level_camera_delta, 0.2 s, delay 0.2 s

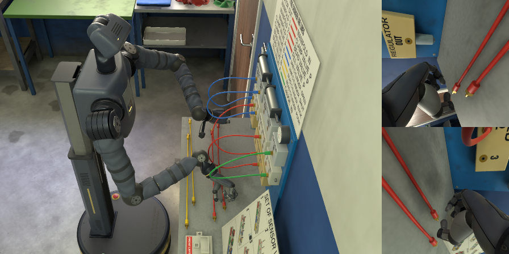R 166 1346 963, 3 74 -67, 100 0 4, 10, tips 17 29 106, 17 65 108, 7 43 74, -10 40 66, -21 39 60. L 165 1346 1475, 3 74 67, -100 0 4, 11, tips 18 -29 106, 18 -65 108, 6 -44 74, -10 -40 66, -21 -39 59. Base. Camera 2197, 1 68 73, 100 -1 0

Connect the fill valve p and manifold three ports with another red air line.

R500528499500501500499t500500500i500500500m500500500r500500500l500500500 L500527499501500500499t500500500i500500499m500500500r500500500l500500500 B500500500
